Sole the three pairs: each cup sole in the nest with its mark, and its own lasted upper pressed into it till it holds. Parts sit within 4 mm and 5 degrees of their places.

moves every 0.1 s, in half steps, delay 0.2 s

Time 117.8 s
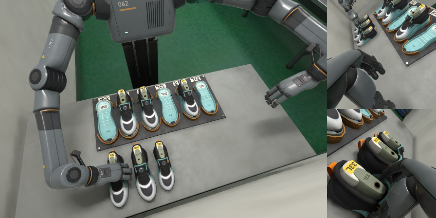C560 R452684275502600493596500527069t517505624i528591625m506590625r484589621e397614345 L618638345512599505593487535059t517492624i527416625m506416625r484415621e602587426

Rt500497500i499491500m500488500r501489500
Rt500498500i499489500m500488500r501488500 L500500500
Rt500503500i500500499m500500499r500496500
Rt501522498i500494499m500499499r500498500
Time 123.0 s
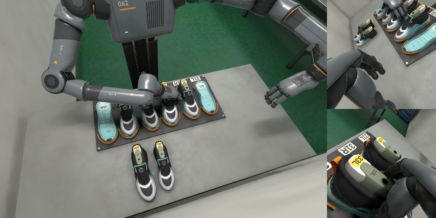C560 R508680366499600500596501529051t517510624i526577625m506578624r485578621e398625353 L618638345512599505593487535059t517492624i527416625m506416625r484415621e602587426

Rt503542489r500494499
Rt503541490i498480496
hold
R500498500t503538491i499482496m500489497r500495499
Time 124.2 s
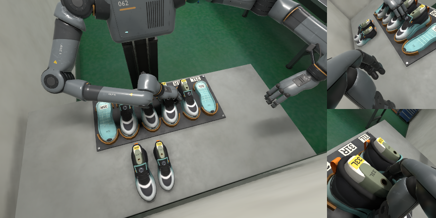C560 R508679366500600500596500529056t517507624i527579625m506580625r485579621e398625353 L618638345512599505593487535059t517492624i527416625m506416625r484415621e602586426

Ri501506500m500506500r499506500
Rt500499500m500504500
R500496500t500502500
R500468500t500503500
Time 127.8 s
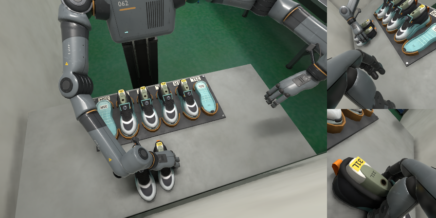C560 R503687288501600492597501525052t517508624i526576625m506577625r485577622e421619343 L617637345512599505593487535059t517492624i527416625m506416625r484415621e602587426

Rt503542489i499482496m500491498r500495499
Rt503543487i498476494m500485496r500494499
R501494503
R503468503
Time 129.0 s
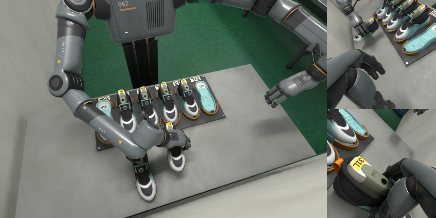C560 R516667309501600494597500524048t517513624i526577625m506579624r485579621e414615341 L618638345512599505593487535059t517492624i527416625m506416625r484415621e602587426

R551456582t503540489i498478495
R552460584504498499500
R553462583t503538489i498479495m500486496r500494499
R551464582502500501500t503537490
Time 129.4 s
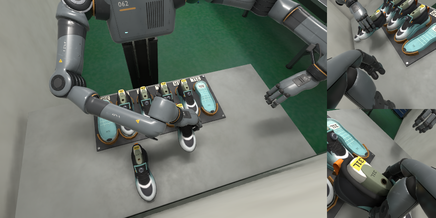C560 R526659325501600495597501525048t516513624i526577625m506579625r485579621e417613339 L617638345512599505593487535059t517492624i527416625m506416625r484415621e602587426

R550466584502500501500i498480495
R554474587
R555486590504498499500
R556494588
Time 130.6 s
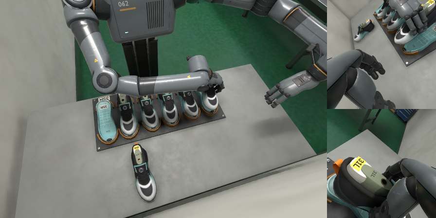C560 R558667376499600500596501527048t516513624i526577625m506578625r485579621e450617346 L618638345512599505593487535059t517492624i527416625m506416625r484415621e602587426

R504508508
hold
hold
R494510498500502500500
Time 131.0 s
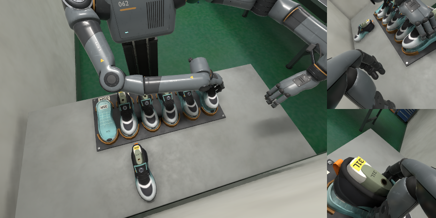C560 R561673381500600500596500527048t516513624i526577625m506578625r485579621e454620350 L618638345512599505593487535059t517492624i527416625m506416625r484415621e602587426

R494522498499504502500
R496526499
R498522499
R498520499
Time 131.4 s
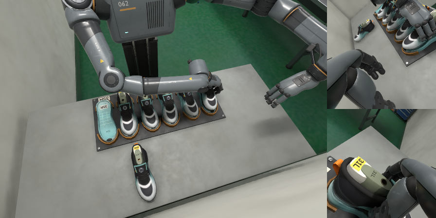C560 R560677380499600500597501526048t516513624i526577625m506578625r485579621e453621351 L618638345512599505593487535059t517492624i527416625m506416625r484415621e602587426

R497520501
R499522502
R498522499
R498522499t504540489m500487497
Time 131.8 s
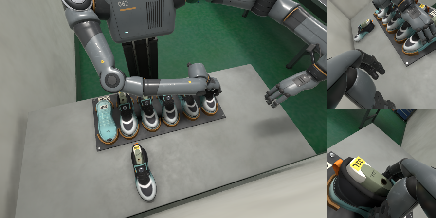C560 R560681380499600500597501526048t516512624i526576624m506578624r485578621e453623352 L617637345512599505593487535059t517492624i527416625m506416625r484415621e602587426

R498522499t504542488i498478495
Rt504543488m500486497
Rt505544487
R498512499
R496502499
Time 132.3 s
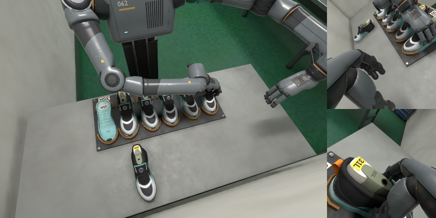C560 R561681380500600499597501525048t516512623i526576624m506578624r485578621e453623353 L617637345512599505593487535059t517492624i527416625m506416625r484415621e602587426

R498492499
R498486499
R498484499t504542488
hold
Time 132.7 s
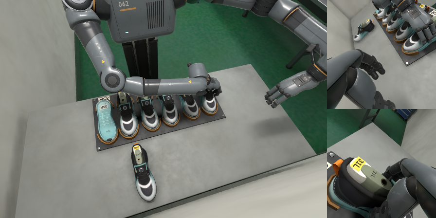C560 R561680380499600499597501526048t516513623i526577625m506578625r485578621e453623352 L618638345512599505593487535059t517492624i527416625m506416625r484415621e602587426

Rt504540489i498478495m500486497
hold
Rt504538490i498480495m500487497
R497504501t503535492i499482496m500488497r500495500 L498500499
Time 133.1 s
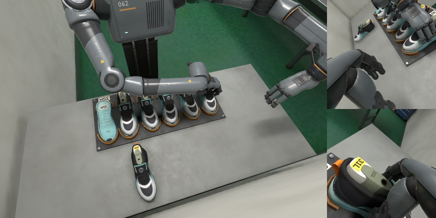C560 R560679380499600499597501526048t516512623i526576625m506578625r485578621e453622352 L618637345512599505593487535059t517492624i527416625m506416625r484415621e602587426

R497512501t502526495i499487497m500491498r500497500
Rt501509499i500495499m500497499r500499500
Rt500499500i500501500m500501500r500501500 L499498502
R500498500t500499500i500501500m500501500r500501500
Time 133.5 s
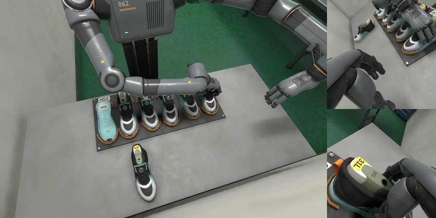C560 R560681380499600500597501526049t516512623i526577625m506578625r485579621e453623352 L617638345512599505593487535059t517492624i527416625m506416625r484415621e602587426

R500496500t500499500i500502500m500502500r500502500
Rt500499500i500502500m500502500r500503500
Rt500495500i500505500m500505500r499506500
Ri500505500m500505500r499506500
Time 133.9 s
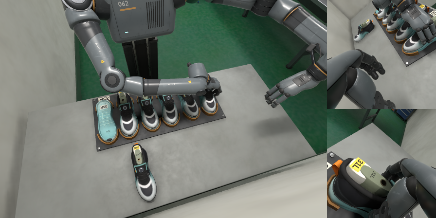C560 R560680380499600499597501526054t516509623i526579625m506581625r484581621e453623352 L617637345512599505593487535059t517492624i527416625m506416625r484415621e602587426

Rt500499500m500503500r500503500
R498494499t501502500r500500499
R498466499r500499500
R498436499i500501500
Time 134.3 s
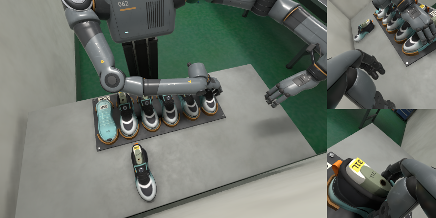C560 R560680380499600499597501526061t516507624i527584625m506585625r484585621e453623352 L618637345512599505593487535059t517492624i527416625m506416625r484415621e602587426

R492412493t500501500
R483404482t500499500i500502500m500501500r500501500
R467416460497498501500t500499500
R448438439i500502500m500502500r500502500
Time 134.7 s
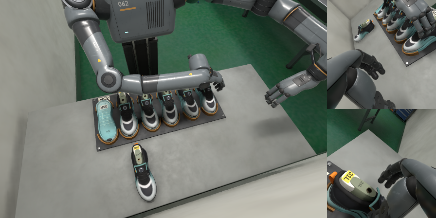C560 R559663378499600499597501526061t517508624i527585625m506585625r484585621e451617347 L618637345512599505593487535059t517492624i527416625m506416625r484415621e602587426

R436464424t500499500 L498500499
R430484418500498500500t500498500i500502500m500502500r500502500
R428498418498498499500
R430504418498498499500t500498500i500502500m500502500r500502500
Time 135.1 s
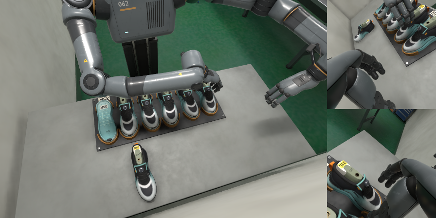C560 R546653363499600498596501527064t517507624i527587625m506587625r484587621e437614340 L617638345512599505593487535059t517492624i527416625m506416625r484415621e602587426

R430508418497498501500i500501500
R430510418t500498500i500501500m500502500r500502500
R431510416498498499500i500501500
R430510418t500498500i500502500m500502500r500502500
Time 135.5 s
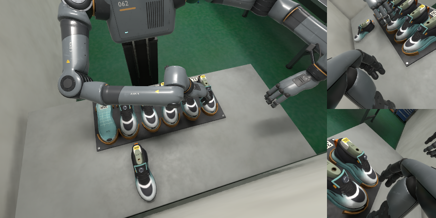C560 R532654347500600497596501528067t517505624i527588625m506589625r484589621e425614339 L617638345512599505593487535059t517492624i527416625m506416625r484415621e602587426

R430508418r500501500
R430508418497498501500i500502500r500501500
R430510418t500499500r500501500
R432508419498498499500t500498500m500502500r500502500
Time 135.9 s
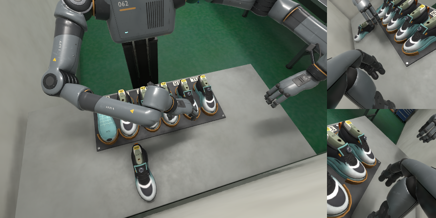C560 R517656329501600496596500529071t517503624i528590625m506591625r484590621e411613340 L617637345512599505593487535059t517492624i527416625m506416625r484415621e602587426

R430508418i500501500
R430508418497498501500t500498500i500502500r500502500
R432510419
R432512419498500499500m500501500
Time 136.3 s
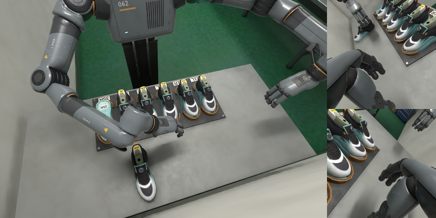C560 R501658311501600495595500531074t517502624i528591625m506592625r483592621e402612342 L617637345512599505593487535059t517492624i527416625m506416625r484415621e602587426

R432518419496498499500
R433524421
R444528433
R456528448498500499500
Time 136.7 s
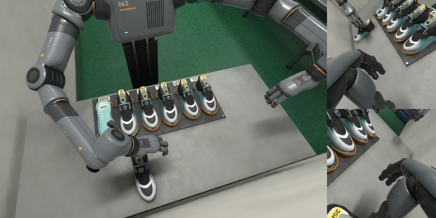C560 R486661293502600493595500532076t516501624i528593625m506593625r483593621e399611343 L617637345512599505593487535059t517492624i527416625m506416625r484415621e602587426

R476518471
R492506491
R500500500
hold
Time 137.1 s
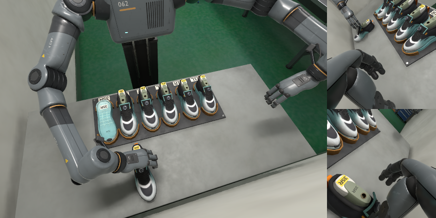C560 R478666283503600493595500532076t516501624i528593625m506593625r483593621e400611342 L617638345512599505593487535059t517492624i527416625m506416625r484415621e602587426

hold
hold
R502524494500504500500
R506550489502508501500
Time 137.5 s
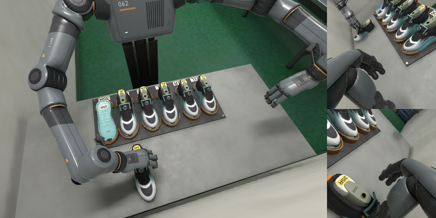C560 R478666283502600492595500532076t516501624i528593625m506593625r483593621e400611342 L617638345512599505593487535059t517492624i527416625m506416625r484415621e602587426

R505564491502506501500
R504566493500504500500t500503500i500497500m500498500r500497500
R501564498t500504500i500498500m500499499
R500556500t501514501i499493501m500496500r501494500
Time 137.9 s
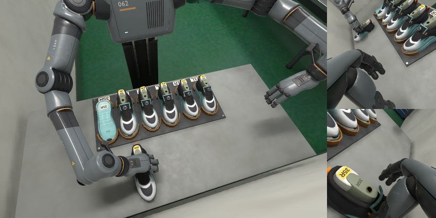C560 R479676282502600493596500528076t516501624i528593625m506593625r483593621e404614342 L617638345512599505593487535059t517492624i527416625m506416625r484415621e602587426

R499534502t501500500i500496500m500496500r500496500
Rt500501500i499492500m500491500r501492500
Rt500497500i499491500m500488500r501489500
Rt500499500i499489500m500488500r501489500
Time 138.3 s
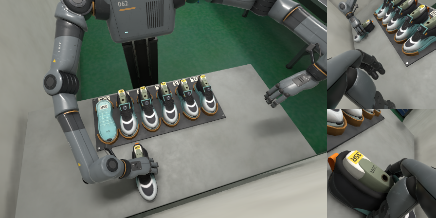C560 R479686282502600493596500528066t517504624i527586625m506587625r484586621e408618343 L617637345512599505593487535059t517492624i527416625m506416625r484415621e602587426

Rt500511501i500497500m500500499r500499500
Rt501529498i499492499m500499499r500496499
Rt502544492i499485496m500495498r500494499
Rt503543492i499481496m500491499r501493499
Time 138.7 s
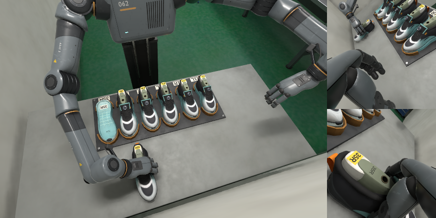C560 R479686282501600493596501528059t517503624i526578625m506580624r484582621e408618343 L618638345512599505593487535059t517492624i527416625m506416625r484415621e602587426

R504494501t503543490i498476495m500487498
R501468503i498476495
R496438507m500487497
R479418525
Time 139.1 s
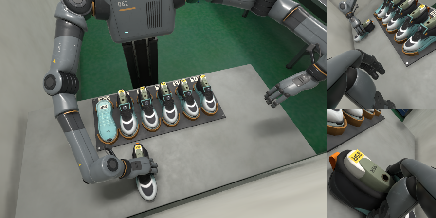C560 R479684282501600493596501528056t517508624i526579625m506581624r484584621e407617343 L618638345512599505593487535059t517492624i527416625m506416625r484415621e602587426

R462414546
R451418560502500501500
R448424563e421478535
R447434567504500501500e424476540
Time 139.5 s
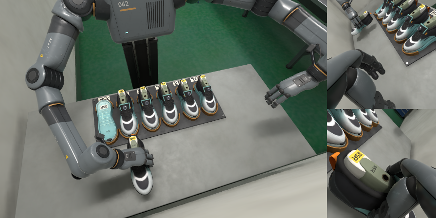C560 R472667290502600493596501527056t517507624i526579625m506581624r484584621e391611347 L617637345512599505593487535059t517492624i527416625m506416625r484415621e602587426

R443440570e425466543
R443442572504500501500e428460546
R443444572506498500500e434454548
R440450575
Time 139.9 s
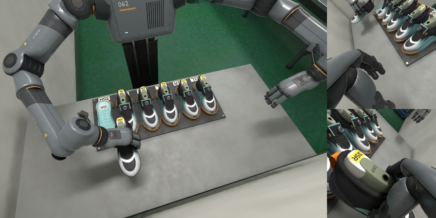C560 R460654305501600494596501527056t517508624i526579625m506581624r484584621e374604357 L617638345512599505593487535059t517492624i527416625m506416625r484415621e602587426

R438460574504500501500
R437484578
R437508578504500501500
R442534576506500502500
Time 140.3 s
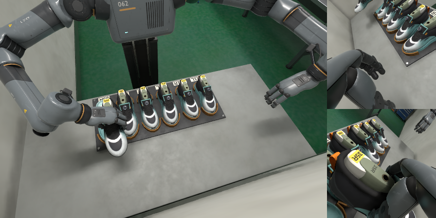C560 R448647319501600496596500527056t517508624i526579625m506581624r484584621e363595367 L617638345512599505593487535059t517492624i527416625m506416625r484415621e602587426

R446554569
R454568558504500501500
R458572551
R465568541502500501500
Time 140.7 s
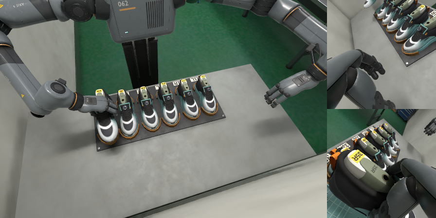C560 R434658336500600499596500527056t517508624i526579625m506581624r484584621e354581383 L617637345512599505593487535059t517492624i527416625m506416625r484415621e602587426

R472558535502500501500
R485532520
hold
hold
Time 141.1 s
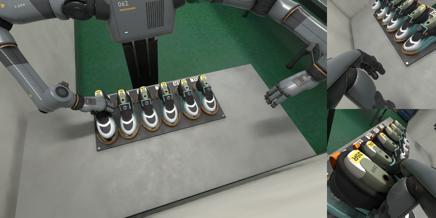C560 R428671343500600500596500527056t517508624i526579625m506581624r484584621e352583388 L617637345512599505593487535059t517492624i527416625m506416625r484415621e602587426

hold
hold
hold
hold
hold
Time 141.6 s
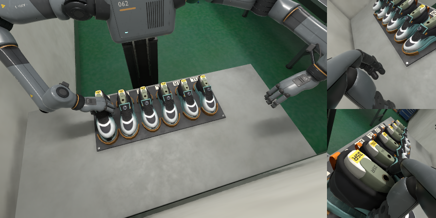C560 R428671343500600500596500527056t517508624i526579625m506581624r484584621e352583388 L617638345512599505593487535059t517492624i527416625m506416625r484415621e602587426

R496510501500498500500
R490524499500496500500
R492528498
R498528499
R500528500
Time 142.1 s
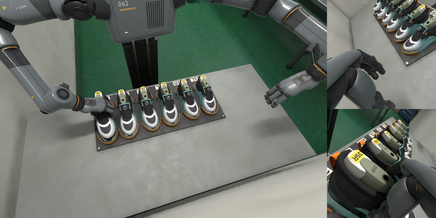C560 R427675343500600500596500529056t517508624i526579625m506581624r484584621e353587388 L617638345512599505593487535059t517492624i527416625m506416625r484415621e602587426

R500524500
R500518500
R498518499t503545489i498479495m500489498r500494500
hold
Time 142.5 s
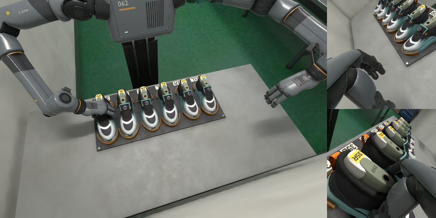C560 R427679343500600500596500529056t517506624i526578625m506580624r484583621e353590388 L617637345512599505593487535059t517492624i527416625m506416625r484415621e602586426

L499500496501500498500
R498508499e500512506 L499500496
R497496501e498500508
R500488500e497488501
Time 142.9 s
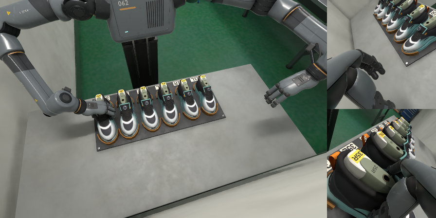C560 R427679343500600499596500529056t517506623i526578624m506579624r484583621e353591389 L617637346513599505593486535059t517492624i527416625m506416625r484415621e602586426

R500482500
R499482502
Rt504543490
hold
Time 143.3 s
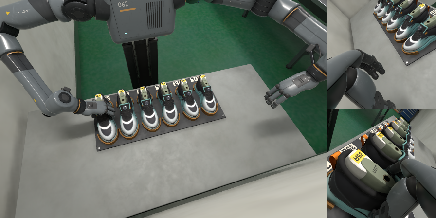C560 R427678343500600500596500529056t516507623i526579624m506580624r484583621e353589389 L617638345513599505593486535059t517492624i527416625m506416625r484415621e602587426

hold
R500502500t504540492i498480496m500489498r500494499
R499510502t502530496i499486498m500492498r500496500 L500500500
R499508502t501510500i500495500m500497500r500499500
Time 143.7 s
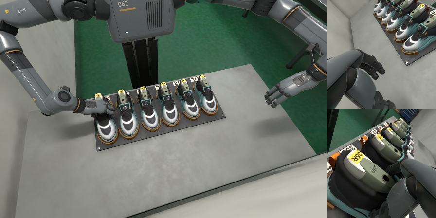C560 R427677343500600500596500529056t516507623i526579624m506580624r484583621e353589389 L617637345513599505593486535059t517492624i527416625m506416625r484415621e602587426

R499500502t500499500i500501500m500501500r500501500
R500494500t500499500m500501500r500501500 L501500504
R500494500t500499500i500502500m500502500r500502500 L501500503
Rt500499500i500502500m500502500r500503500
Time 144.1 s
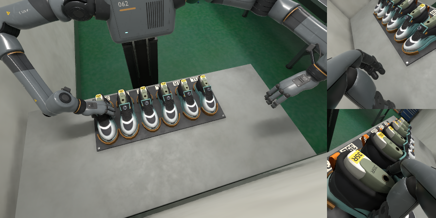C560 R427679343500600500596500529060t517505623i527580625m506581625r484584621e353590389 L617637345513599505593486535059t517492624i527416625m506416625r484415621e602587426

Rt500496500i501505500m500505500r499506500
Rt500498500i501506500m500505500r499506500
Rt500501500m500504500r500503500
R500494500r500499500
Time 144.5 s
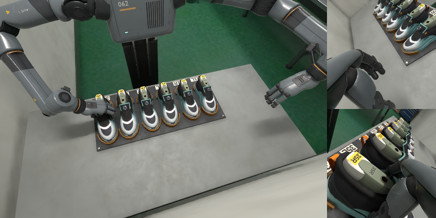C560 R427678343500600500596500529066t516502623i527584625m506585625r484589621e353590389 L618638345513599505593486535059t517492624i527416625m506416625r484415621e602587426

R500470500t500503500i500501500r500497500
R497444501
R496424501
R492416498e501426509
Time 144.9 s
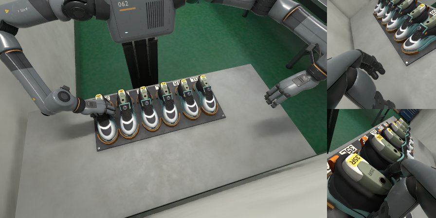C560 R427675343500600500596500529067t517504623i527587625m506588625r484589621e353587389 L618638345513599505593486535059t517492624i527416625m506416625r484415621e602587426

R477418488e498460527
R452424478
R433432472
R426438467
